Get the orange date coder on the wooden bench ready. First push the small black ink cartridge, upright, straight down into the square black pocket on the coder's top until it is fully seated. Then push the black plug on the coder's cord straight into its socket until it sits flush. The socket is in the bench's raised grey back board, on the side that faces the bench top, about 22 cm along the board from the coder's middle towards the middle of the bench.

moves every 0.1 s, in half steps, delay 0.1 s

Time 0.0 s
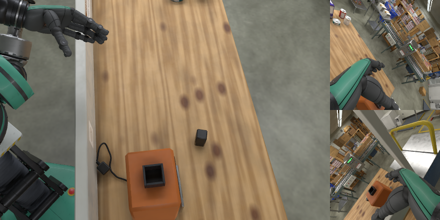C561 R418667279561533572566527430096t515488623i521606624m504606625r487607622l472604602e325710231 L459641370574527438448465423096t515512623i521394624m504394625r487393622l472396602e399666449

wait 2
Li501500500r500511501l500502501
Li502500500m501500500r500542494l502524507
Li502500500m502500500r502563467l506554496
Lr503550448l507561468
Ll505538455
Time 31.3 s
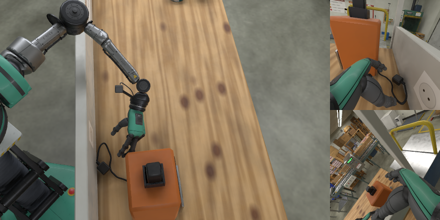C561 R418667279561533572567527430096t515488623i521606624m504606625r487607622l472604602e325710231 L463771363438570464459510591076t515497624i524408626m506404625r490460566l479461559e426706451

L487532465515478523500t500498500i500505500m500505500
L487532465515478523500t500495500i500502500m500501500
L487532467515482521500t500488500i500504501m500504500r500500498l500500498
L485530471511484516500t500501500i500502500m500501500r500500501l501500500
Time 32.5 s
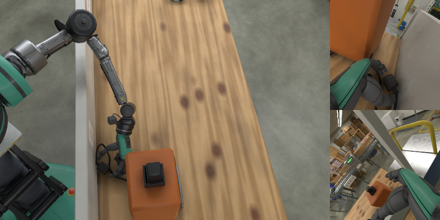C561 R419667279561533572567527430096t515488623i521606624m504606625r487607622l472604602e325710231 L453787348431559459439482578065t515494624i524413625m506413625r490460566l478461560e431712446

hold
Lt500497500i500503500m500503500
Lt500495500i500505500m500505500
Li500505500m500505500
Lt500495500i500505500m500505500
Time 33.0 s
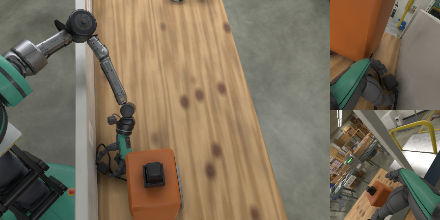C561 R419667279561533572567527430096t515488623i521606624m504606625r487607622l472604602e325710231 L453787348430559459440482578061t515491624i523416625m506415625r490460566l478461560e431712446

Lt500496500i500505500m500505500
L500500500t500496500i500505500m500505500
Lt500496500i500505500m500505500
Lt500496500i500505500m500505500
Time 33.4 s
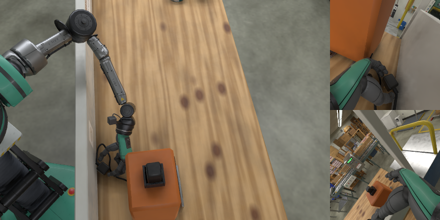C561 R419667279561533572567527430096t515488623i521606624m504606625r487607622l472604602e325710231 L453787348431559459439482578050t515487624i523421625m506421625r490460566l478461560e431712446

Lt500496500i500505500m500505500
Lt500496500i500505500m500505500
Lt500499500i500501500m500505500
Lt500499500i500501500m500501500
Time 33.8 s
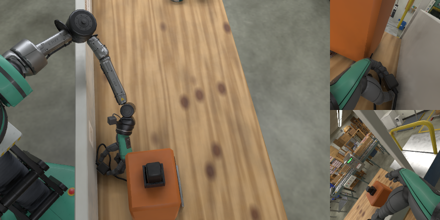C561 R419667279561533572567527430096t515488623i521606624m504606625r487607622l472604602e325710231 L453787348431559459439482578040t515483625i524428626m506428626r490460566l478461560e431712446

Lt501491498i500504499m500503498r500500498l501500499
Lt501483497i499508498m500507497r500500497l501500497
Lt502479496i499510498m500509497
Li499510498r500500497l501500497
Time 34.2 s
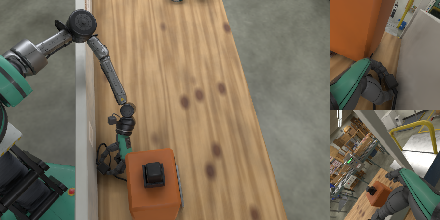C561 R419667279561533572567527430096t515488623i521606624m504606625r487607622l472604602e325710231 L453787348431559459439482578037t515481624i524428625m506429625r490460564l479461558e431712446

Li499511498m499511497r500500497
Lr500500497l500500498
Lr500500497l500500498
L500498500
L508488502500504498500t501480496m500510497r500500497l500499498
L516478507500510498500
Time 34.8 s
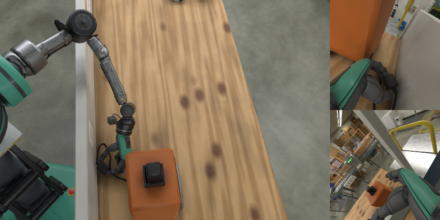C561 R419667279561533572567527430096t515488623i521606624m504606625r487607622l472604602e325710231 L453787348431559459439482578036t515480624i524429625m506429625r491460560l479461554e431712446

L517480513496520496500
L513490517494528496500r499499499l500499498
L511496518494532496500
L511496518494536494500
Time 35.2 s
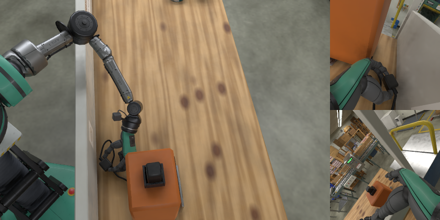C561 R418667279561533572567527430096t515488623i521606624m504606625r487607622l472604602e325710231 L455783350428560466448485584036t514480624i524429625m506429625r491460558l479460553e432713445

L511496518492536494500t503480496r500499499l500499499
L509496520492536494500
L509496520494536494500
L509496518494536494500r500498499e523510471
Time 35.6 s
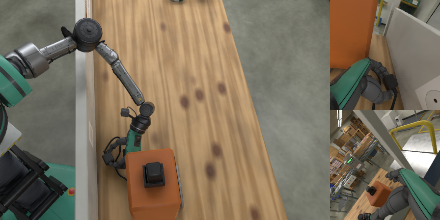C561 R419667279561533571566527430096t515488623i521606624m504606625r487607622l472604602e325710231 L458783356423562485474492596036t515480624i524429625m506429625r490459556l478458551e436717440

L509496518494536496500e523510469
L511496518494536496500
L509498518494538494500
L509498518494538494500
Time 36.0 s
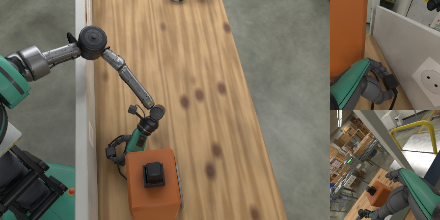C561 R419667279561533571566527430096t515488623i521606624m504606625r487607622l472604602e326710231 L460782360424565500497496600036t515480624i524429625m506429625r490457556l478458551e441720434

L509500518494536494500
L509502516494536494500
L509500516494536494500
L509500516492536494500
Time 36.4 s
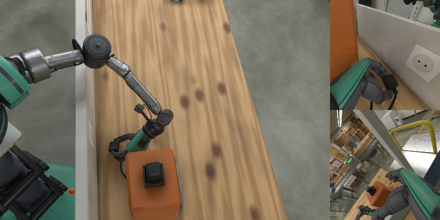C561 R419667279561533572566527430096t515488623i521606624m504606625r487607622l472604602e326710231 L462783365430569519528501596036t515480624i524429625m506429625r490457556l478458551e445723427

L509500516494536494500
L507500516494536494500
L507500516494536496500
L507500518494536496500
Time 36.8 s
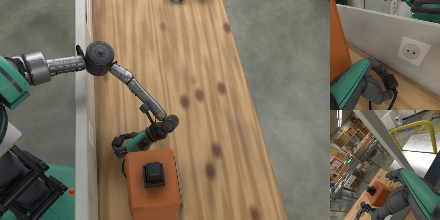C561 R419667279561533572566527430096t515488623i521606624m504606625r487607622l472604602e326710231 L465783369440573533553504585036t515480624i524429625m506429625r490457556l478458551e447724421

L507502516496532494500
L505502514496528494500
L504508510496520496500
L502512506498512498500
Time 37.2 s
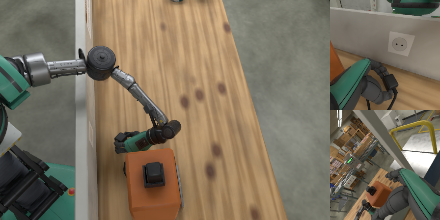C561 R419667279561533572567527430096t515488623i521606624m504606625r487607622l472604602e326710231 L467783373452576543572505570036t515480624i524429625m506429625r490457556l478458551e449725417

L502510502
hold
L500500500500500500500
hold
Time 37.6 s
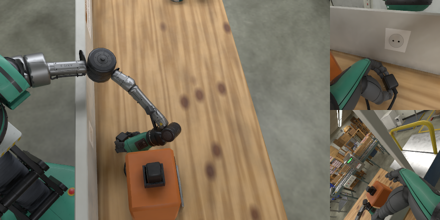C561 R419667279561533572567527430096t515488623i521606624m504606625r487607622l472604602e326710231 L467785373455577545575505566036t515480624i524429625m506429625r490457556l478458551e449725416

Lt502485497i499508498m500508497
L500498502t501495499i500503499m500503499
Lt500501500i500499500m500499500
L500496500t500501500i500499500m500499500
L500492500t501502500i500498500m500498500
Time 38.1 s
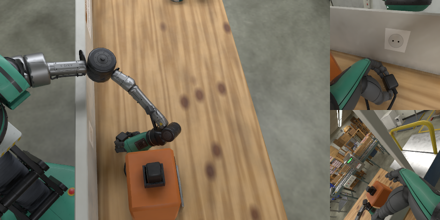C561 R419667279561533572567527430096t515488623i521606624m504606625r487607622l472604602e326710231 L467785374455577545576505565038t514481624i524428625m507428626r490457556l478458551e449725416

L504476496t501502500i500497500m500498500
L506460494498498498500t501505500i500494500m500495499r500501501l500501501
L504454492498496490500t500509500i500490500m500490499r500501502
L500456494499492480500t500513500i500486500m500486500r500502506l501502505
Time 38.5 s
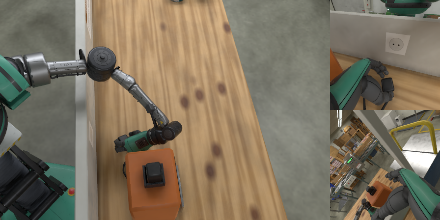C561 R419667279561533572567527430096t515488623i521606624m504606625r487607622l472604602e326710231 L468781373456578545575505566045t515484624i524424625m507424626r490457556l478458551e449724417

L496466498497486474500t500516500i500484500m500484500r500501504l500501504
L494478502497480472500t501516500i500484500m500484500l501501506
L494486504495474474500t501510500r500502503
L496490504493470478500r500502503l501501503
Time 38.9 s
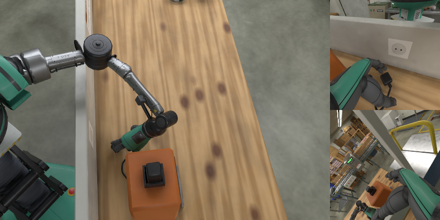C561 R419667279561533572567527430096t515488623i521606624m504606625r487607622l472604602e326710231 L468774372465584541570495571077t514499625i524408626m507408625r490459561l478460555e446718426

L496492506495466482500r500501503
L498494506495466484500l500500501
L500494504494464488500r500500502l500500501
L500496504494462492500r500499501
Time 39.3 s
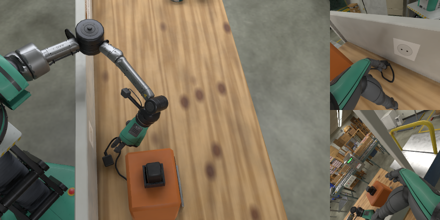C561 R419667279561533572567527430096t515488623i521606624m504606625r487607622l472604602e326710231 L468772373472592529547487587092t515507625i524400626m507400625r490461564l479461559e439714438

L500498506494462494500r500499501
L500500506496464494500
L502502506498464496500
L502502506498462498500
